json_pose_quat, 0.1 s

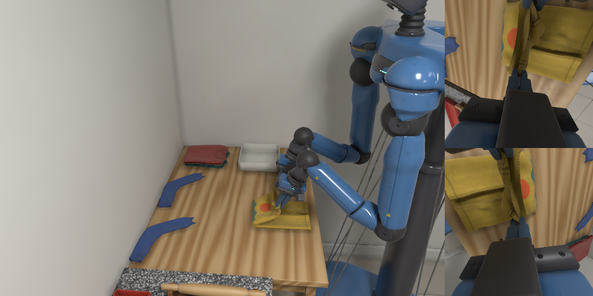R 389 -68 113, 39 12 -91, 92 -1 39, 6. L 389 57 112, 38 -12 -92, -92 1 -38, 6. Base. Camera 443 1123 937, 13 -87 -48, -99 -12 -5
{"right": {"position": [0.389, -0.068, 0.113], "rotation": [0.098, 0.685, 0.698, 0.183], "gripper": 0.006}, "left": {"position": [0.389, 0.057, 0.112], "rotation": [0.097, -0.682, 0.702, -0.180], "gripper": 0.006}, "base": [0.000, 0.000, 0.000]}

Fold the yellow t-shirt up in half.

{"right": {"position": [0.368, -0.068, 0.099], "rotation": [0.101, 0.685, 0.698, 0.186], "gripper": 0.005}, "left": {"position": [0.368, 0.057, 0.097], "rotation": [0.100, -0.681, 0.702, -0.183], "gripper": 0.007}}
